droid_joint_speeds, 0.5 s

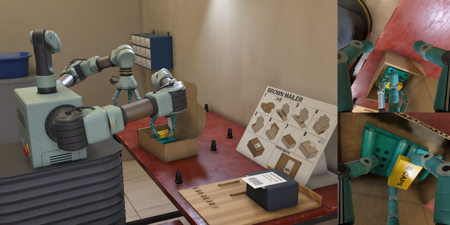R joints 97 -2 -89 74 -121 107 139, 517 103 76, 6 5 -100, 12 99 6, 62, tips 0 -37 147, 35 19 147, -35 19 147. L joints 104 57 -81 111 -125 134 64, 429 302 159, 0 0 -100, 55 84 0, 73, tips 0 44 146, 39 -23 146, -38 -22 146. Torso joints 182. Base. Camera -215 -1323 604, 45 85 -26, 88 -47 -3

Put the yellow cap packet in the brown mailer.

[-0.02, -0.01, -0.01, -0.01, -0.01, -0.02, 0.00, 0.45, 0.000, -0.038, 0.000, 0.037, 0.024, 0.008, -0.038, 0.025, 0.007, 0.00, 0.00, 0.00, 0.00, 0.00, 0.00, 0.00, 0.48, 0.000, 0.000, 0.000, 0.000, 0.000, 0.000, 0.000, 0.000, 0.000, 0.000, 0.000, 0.000, 0.000]
